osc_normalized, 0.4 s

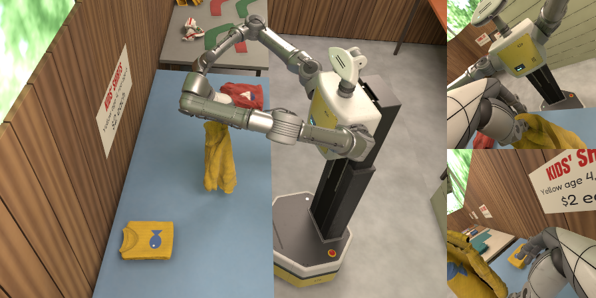R 616 -211 355, -25 84 -47, 96 29 0, 58, tips 13 14 134, 25 88 135, 7 88 135, -12 89 131. L 571 27 501, -1 0 -100, 97 24 -1, 0, tips 19 -51 131, 26 -64 136, 4 -59 135, -11 -54 132. Base. Camera 877 1109 1590, -19 -64 -74, -97 23 4

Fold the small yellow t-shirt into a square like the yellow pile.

[0.003, 0.056, 0.026, 0.075, 0.029, -0.035, -0.13, 0.000, 0.000, 0.000, 0.000, 0.000, 0.000, 0.000, 0.000, 0.000, 0.000, 0.000, 0.000, 0.000, -0.007, 0.002, -0.003, 0.002, -0.137, 1.00, 0.000, -0.001, 0.006, 0.000, 0.000, 0.000, 0.000, 0.000, 0.000, 0.000, 0.000, 0.000, 0.000, 0.000, 0.000]
